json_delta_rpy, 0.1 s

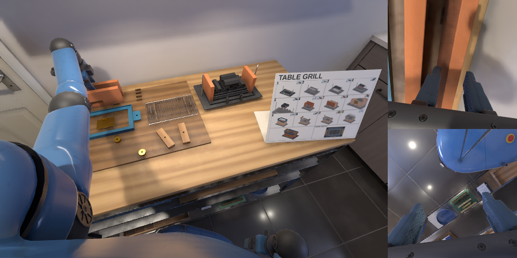R 174 -214 780, 0 0 -100, 0 100 0, 94. L 644 671 970, 23 13 -96, 84 48 26, 38. Base. Camera 101 17 1529, 57 14 -81, 24 -97 0

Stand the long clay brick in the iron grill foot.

{"left": {"position": {"x": -0.2, "y": 0.0, "z": -1.9}}}
